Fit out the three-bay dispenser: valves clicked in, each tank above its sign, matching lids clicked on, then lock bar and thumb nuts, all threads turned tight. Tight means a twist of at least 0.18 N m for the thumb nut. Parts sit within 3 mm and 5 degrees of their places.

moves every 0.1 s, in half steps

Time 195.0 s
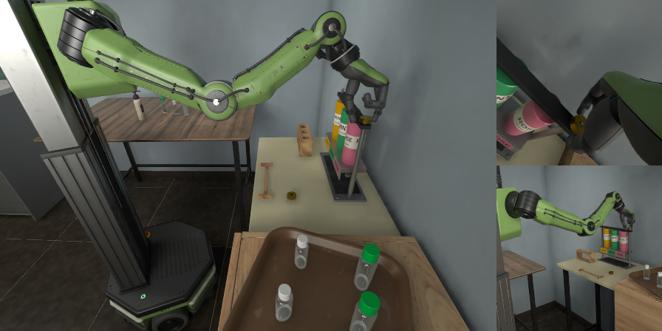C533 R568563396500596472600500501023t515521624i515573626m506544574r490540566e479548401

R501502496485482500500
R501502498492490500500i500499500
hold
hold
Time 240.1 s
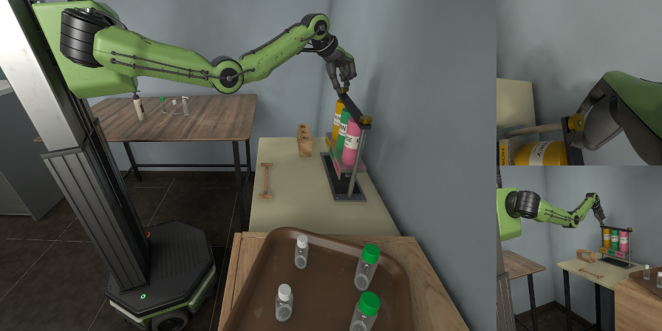C533 R575563458523593471577501564013t515528625i515568626m507544574r490540566e481541434

R501498498505508504500t502516495i503484496m500500499r500500499
R503498499512518508500t504532486i506468487m500500497r500500497
R503498499517526512500t506542477i508458477
R503498499519530512500m500500497r500500497
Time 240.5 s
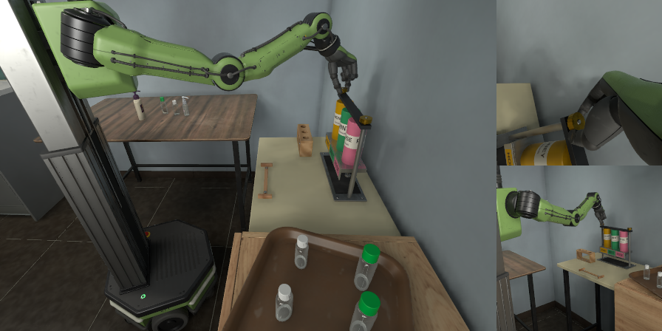C533 R575563457515596477584500555009t515531624i515566625m507544571r490540564e482538434

R501498503519530512500t506541478i509459477m500500497r500500497
R499498502520530510500m500500497
R499498502520530508500t508541478i508459478m500500497r500500497
R500498500520532508500
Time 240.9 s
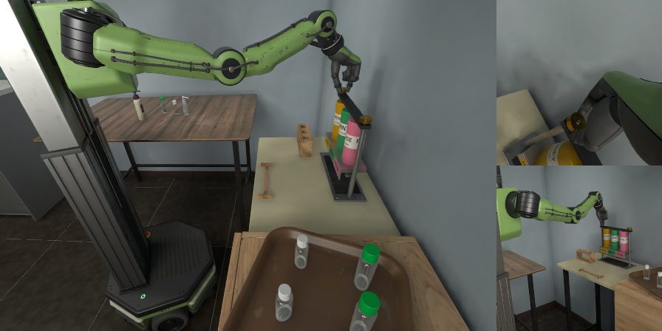C533 R575563457504599489593500536008t510532623i515565625m507544568r490541560e484535433

R500498500521532507500t512541478m500500497r500501497
R500498500522532505500
R500498500522532505500m500500497r500501498
R500498500522532503500
